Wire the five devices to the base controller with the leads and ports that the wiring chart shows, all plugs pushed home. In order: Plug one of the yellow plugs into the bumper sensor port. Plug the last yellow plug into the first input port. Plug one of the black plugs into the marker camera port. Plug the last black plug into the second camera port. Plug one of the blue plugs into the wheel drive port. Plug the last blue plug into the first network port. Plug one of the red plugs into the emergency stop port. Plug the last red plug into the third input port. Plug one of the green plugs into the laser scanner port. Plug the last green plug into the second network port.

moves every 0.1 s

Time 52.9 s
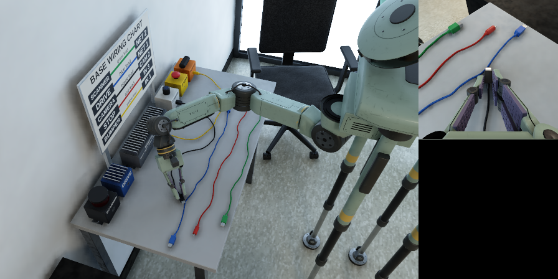C548 R479764430526580446410499456016e538726514

hold
hold
R500495500
R500490501
R500488503500505500500
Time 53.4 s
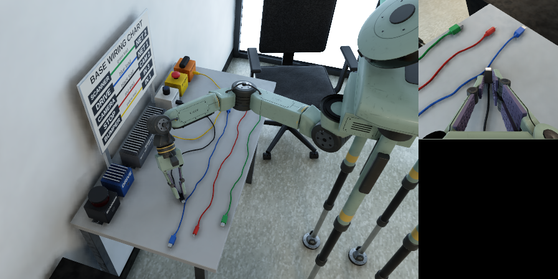C548 R479763431526580446410500456016e538725514

R499490507500510500500
R498490511500515500500
R498490513499518500500
R498490515499520500500
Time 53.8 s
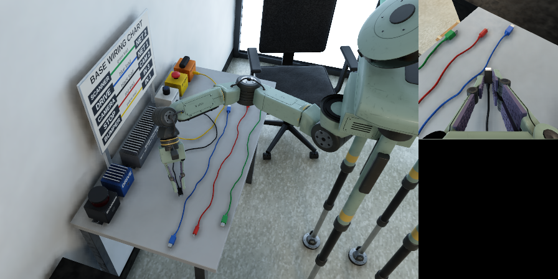C548 R479759434516580442404500474016e543723520

R498492516500520500500
R498493517500520500500
R499495517500520500500
R500496518500520500500e523491519
